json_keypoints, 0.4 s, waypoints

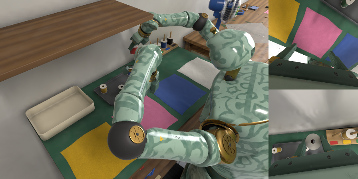R 712 -155 961, 54 -7 -84, -13 -99 0, 46. L 453 165 949, 0 0 -100, 0 -100 0, 110. Base. Camera 229 608 1480, 38 -61 -69, -85 -53 0
{"right": {"points": [647.7, -146.4, 1062.0, 716.4, -121.9, 961.1, 707.8, -187.4, 961.0]}, "left": {"points": [452.8, 164.9, 1069.2, 452.7, 99.8, 949.3, 452.6, 229.8, 949.2]}, "base": [0.0, 0.0, 0.000]}

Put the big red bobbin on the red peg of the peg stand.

{"right": {"points": [648.6, -244.7, 1070.0, 718.6, -231.3, 968.6, 703.4, -291.6, 969.2]}, "left": {"points": [452.6, 164.9, 1069.3, 452.6, 99.8, 949.4, 452.5, 229.8, 949.3]}}
